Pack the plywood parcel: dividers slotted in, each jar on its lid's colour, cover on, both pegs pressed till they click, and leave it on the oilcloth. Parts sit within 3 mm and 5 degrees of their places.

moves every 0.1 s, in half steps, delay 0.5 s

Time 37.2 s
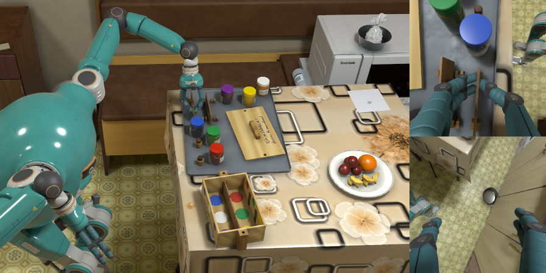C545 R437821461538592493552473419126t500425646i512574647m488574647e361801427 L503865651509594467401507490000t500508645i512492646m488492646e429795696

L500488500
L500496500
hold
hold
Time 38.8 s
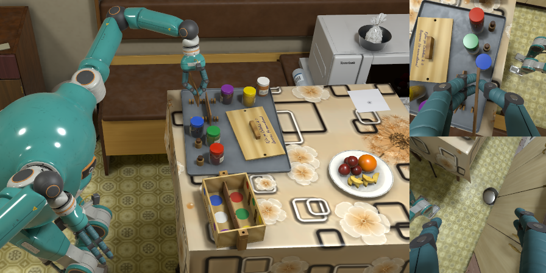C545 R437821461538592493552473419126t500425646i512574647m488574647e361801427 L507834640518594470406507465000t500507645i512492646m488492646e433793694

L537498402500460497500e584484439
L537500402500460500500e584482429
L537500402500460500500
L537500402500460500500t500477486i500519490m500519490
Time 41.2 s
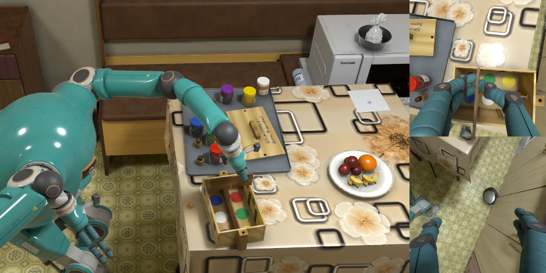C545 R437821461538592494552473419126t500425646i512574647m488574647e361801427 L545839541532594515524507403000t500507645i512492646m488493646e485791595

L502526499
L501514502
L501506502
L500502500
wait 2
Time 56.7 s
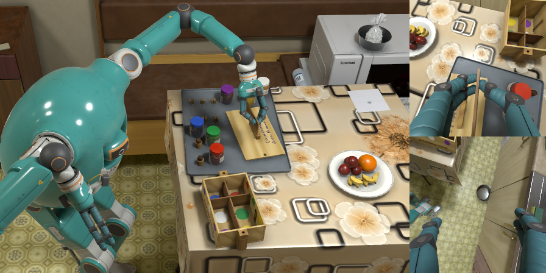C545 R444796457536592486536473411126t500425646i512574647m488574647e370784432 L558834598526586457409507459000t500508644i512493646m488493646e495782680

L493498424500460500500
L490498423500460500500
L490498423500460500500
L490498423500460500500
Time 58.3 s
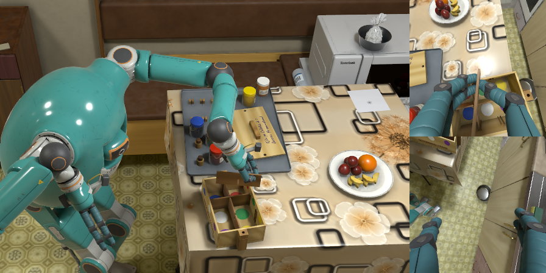C545 R444796457536592486536473411126t500425646i512574647m488574647e370784432 L550833532550586508504507400000t500508644i512493646m488493646e522787600

L500518500
L500508500
L500502500
L500500500498500501500t500478487i500518490
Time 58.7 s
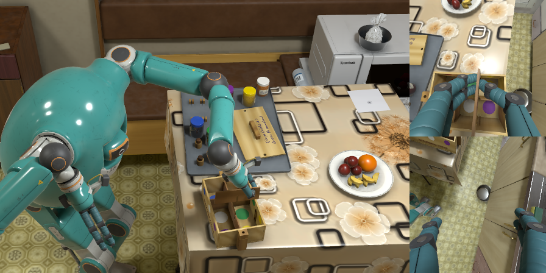C545 R444796456536592486536473411126t500425646i512574647m488574647e370783432 L549838523546586519526508404000t500508644i512493646m488493646e518787587

hold
L500502500
L500514500
L500526500
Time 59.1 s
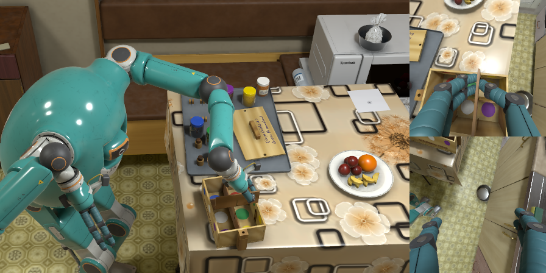C545 R444796457536592486536473411126t500425646i512574647m488574647e370784432 L549840523546586519526508404000t500508644i512493646m488493646e518789587

L500524500
L500516500
hold
hold
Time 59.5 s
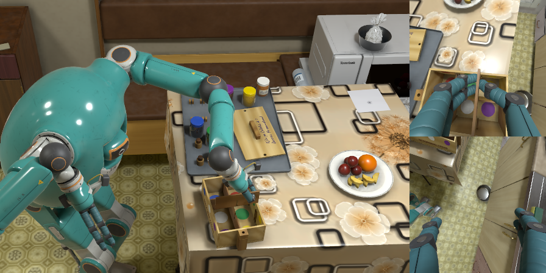C545 R444796457536592486536473411126t500425646i512574647m488574647e370784432 L549841523546587519526507404000t500508644i512493646m488493646e518789587

hold
L501508502
L501516502
L500518500500500503500
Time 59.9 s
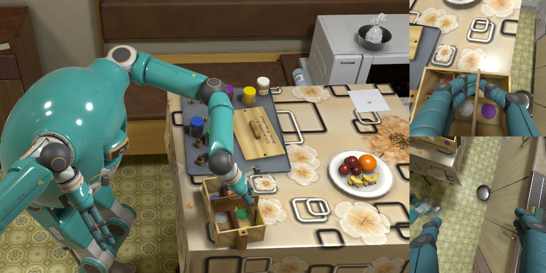C545 R444796457536592486536473411126t500425646i512574647m488574647e370784432 L549845523546587519526507404000t500508644i512493646m488493646e518791587

L500514500
L500512500
L500512500
hold
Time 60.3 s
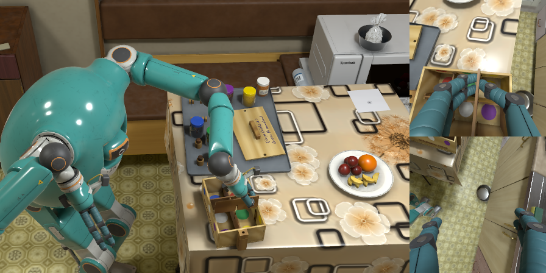C545 R444796457536592486536473411126t500425646i512574647m488574647e370784432 L550847524546587519526507404000t500508644i512493646m488493646e518792587

hold
hold
L499500498500498500500
L499502498
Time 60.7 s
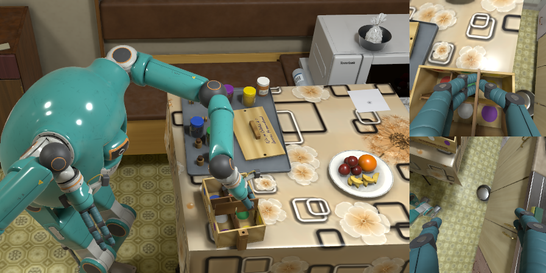C545 R444796457536592486536473411126t500425646i512574647m488574647e370784432 L550850524545587519526507404000t500508644i512493646m488493646e518794587

L499506498
L500508500
hold
hold
hold
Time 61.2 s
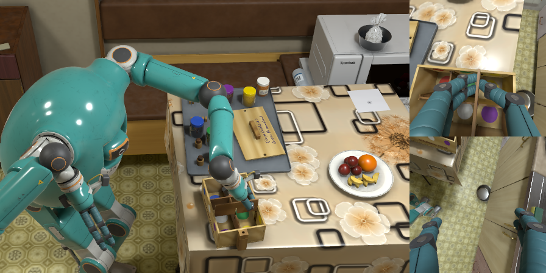C545 R444796457536592486536473411126t500425646i512574647m488574647e370784432 L549850523545587519527507404000t500508644i512493646m488493646e518794587

L500514500
L500528500
L498542501
L497550500500502500500
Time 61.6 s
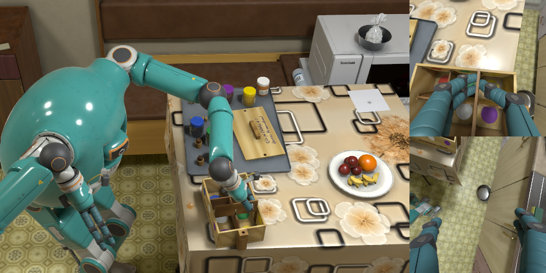C545 R444796457536592486536473411126t500425646i512574647m488574647e370784432 L549851523545587519527507404000t500508644i512493646m488493646e518795586

L497562502
L497562502
L500552503
L498544504
L498538504
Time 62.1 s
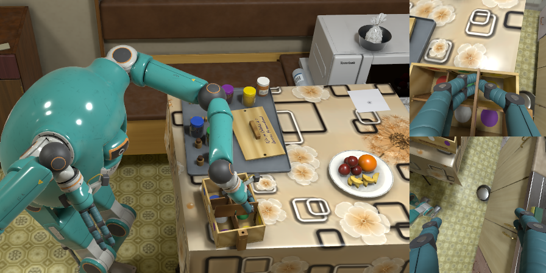C545 R444796457536592486536472411126t500425646i512574647m488574647e370783432 L550854523546587519527506404000t500507643i512492645m488493646e517797586

hold
hold
hold
L499514506500500497500
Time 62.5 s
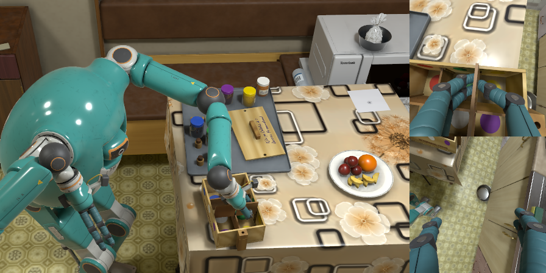C545 R443796457536592486536473411126t500425646i512574647m488574647e370783432 L550860523547587518526506404000t500506643i512492645m488492646e517800586

L498498504499500493500
L498482504497500490500
L500466503496500488500
L500458503497500487500
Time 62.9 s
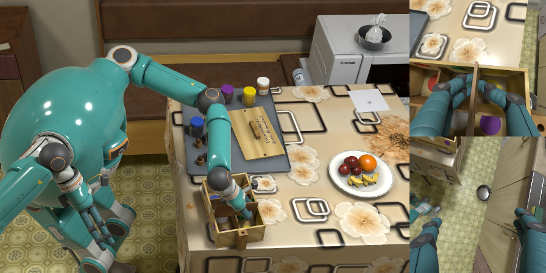C545 R444796457536592486536473411126t500425646i512574647m488574647e370784432 L550861523547586519526506404000t500506643i512492645m488492646e517800586

L500462500497500487500
L504468499497500490500
L506474501498500491500
L503490500
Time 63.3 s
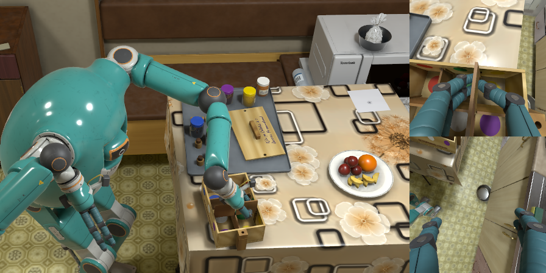C545 R444796457536592486536473411126t500425646i512574647m488574647e370784432 L549856523553583517527502404000t500507643i512492646m488492647e518798588

L502504499
L500508500500500500500
hold
hold
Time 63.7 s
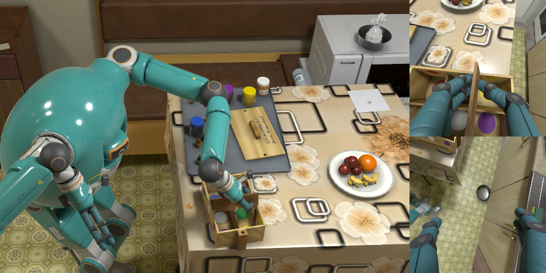C545 R444796457536592486536473411126t500425646i512574647m488574647e370783432 L550850523560579515527498404000t500507643i512492646m488492647e519794589

hold
L499502498505500506500
L498504497512498511500
L496504495513498513500
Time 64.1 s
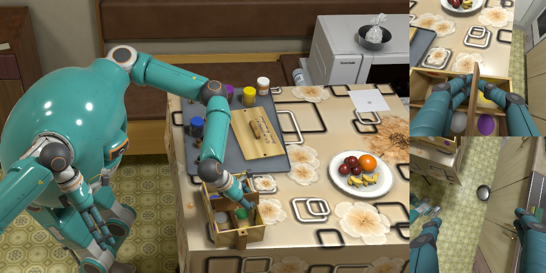C545 R444796457536592486536473411126t500425646i512574647m488574647e370783432 L550850523560579515527498404000t500507643i512492646m488492647e519795589

L496506495513498513500
L499508498507498509500
L499510498
L500508500
hold
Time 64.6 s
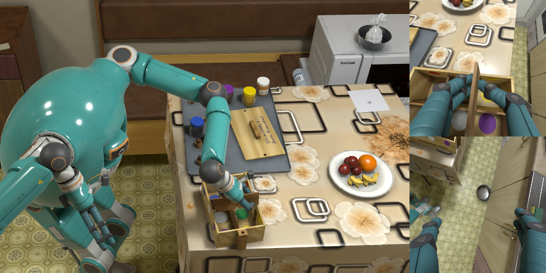C545 R444796457536592486536473411126t500425646i512574647m488574647e370783432 L550851523556581520527505404000t500507643i512492646m488492647e517795585

hold
L498508501
L498516501
L500518500
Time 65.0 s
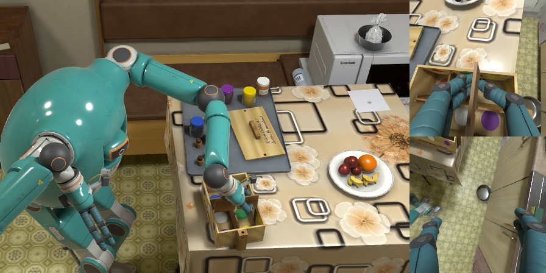C545 R444796457536592486536473411126t500425646i512574647m488574647e370783432 L549853523551583524528511405000t500507643i512492646m488492647e516795583

L501516502503500500500
L500514503
L500512500
L499508498
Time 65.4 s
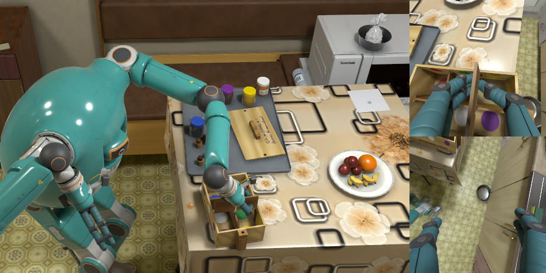C545 R444796457536592486536473411126t500425646i512574647m488574647e370784432 L549854523551583524528511405000t500507643i512492646m488492647e516796583

hold
L500500500
hold
hold
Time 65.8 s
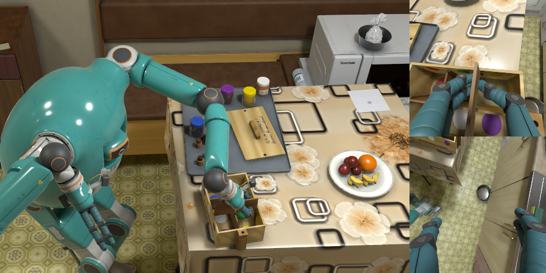C545 R444796457536592486536473411126t500425646i512574647m488574647e370784432 L549857523551582525528512405000t500507643i512492646m488492647e515798582

L500506500
L500516500
L500528500
L500534500497500500500
L500534500
L500532500
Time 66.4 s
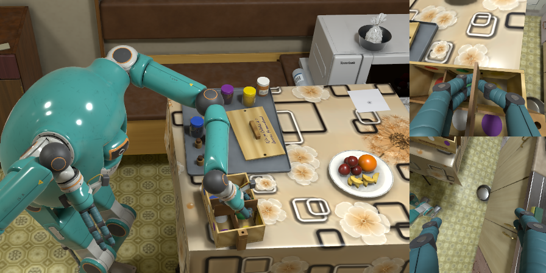C545 R444796457536592486536473411126t500425646i512574647m488574647e370784432 L549858523551582525528512405000t500507643i512492646m488492647e515798582

L500524500
L500516500500502500500
hold
L500502500
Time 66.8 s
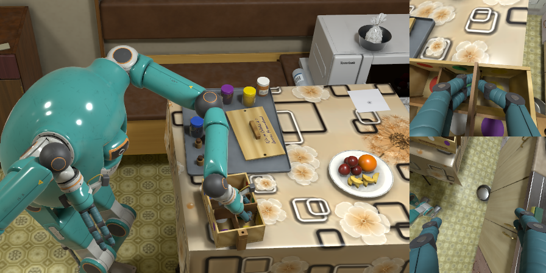C545 R444796457536592486536473411126t500425646i512574647m488574647e370784432 L549864523551583524528511405000t500507643i512492646m488492647e515802582

hold
hold
Lt500489495i500510496m500511495
Lt500501500i500501500m500501500
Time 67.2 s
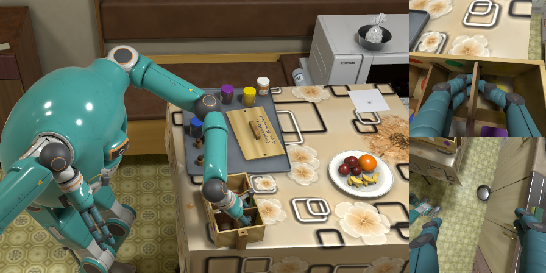C545 R444796457536592486536473411126t500425646i512574647m488574647e370784432 L549869523551583524527511404000t500507643i512492646m488492647e514804582

Lt500501500i500499500m500499500
Lt500502500i500498500m500498500
hold
hold
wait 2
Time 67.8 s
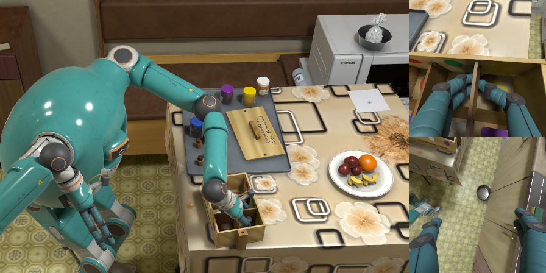C545 R444796457536592486536473411126t500425646i512574647m488574647e370784432 L549869523551583524527511404002t500509644i512490646m488490647e514804582

hold
hold
hold
hold
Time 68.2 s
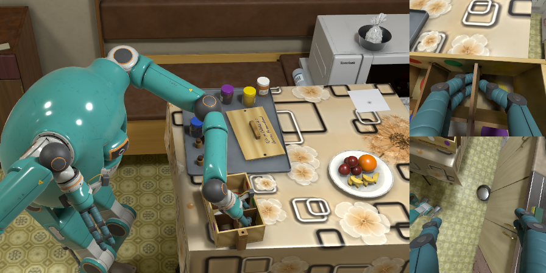C545 R444796457536592486536473411126t500425646i512574647m488574647e370784432 L549869523551583524527511404003t500510644i512489646m488489647e514804582

hold
Lt500502500i500497500m500497500
hold
Lt500502500m500496499
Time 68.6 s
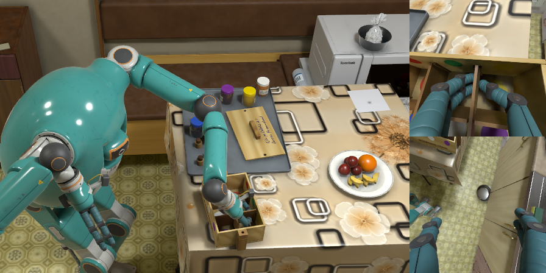C545 R444796457536592486536473411126t500425646i512574647m488574647e370784432 L549869523551583524527511404003t500510644i512489646m488489647e514804582

Lt500503501i500498500
Lt500504501m500498500
Lt500504501
Li500499500
Lt500501501
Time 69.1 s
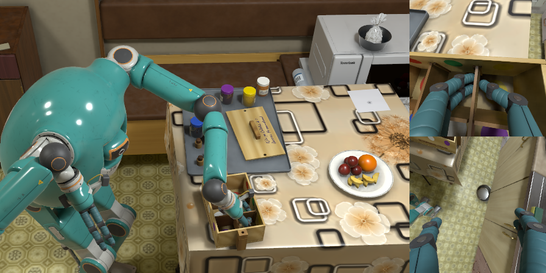C545 R444796457536592486536473411126t500425646i512574647m488574647e370784432 L549869523551583524527511404007t500511644i512487646m488487647e514804582

Lt500501501
hold
hold
L500484500
